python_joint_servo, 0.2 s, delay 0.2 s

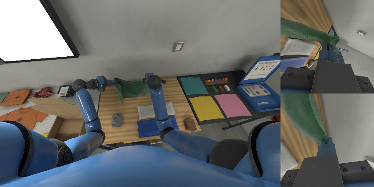R joints -22 16 121 -11 -92 -80, 591 -53 1128, 71 9 -70, 69 9 72, 3. L joints 20 13 117 56 -97 47, 559 198 1127, 53 -68 -50, 37 -34 86, 4. Torso joints 748. Base. Head 0 56. Camera 101 0 1662, 56 0 -83, 0 -100 0
right.servo_j([-0.384, 0.286, 2.113, -0.184, -1.614, -1.401])
right.gripper.move(0.003)
left.servo_j([0.356, 0.225, 2.034, 0.982, -1.693, 0.819])
left.gripper.move(0.004)
torso.move(0.748)
base.move(0.000, 0.000, 0.000)
head.move(0.001, 0.977)

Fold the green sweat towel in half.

right.servo_j([-0.392, 0.253, 2.148, -0.190, -1.617, -1.398])
right.gripper.move(0.000)
left.servo_j([0.366, 0.189, 2.058, 0.987, -1.693, 0.797])
left.gripper.move(0.001)
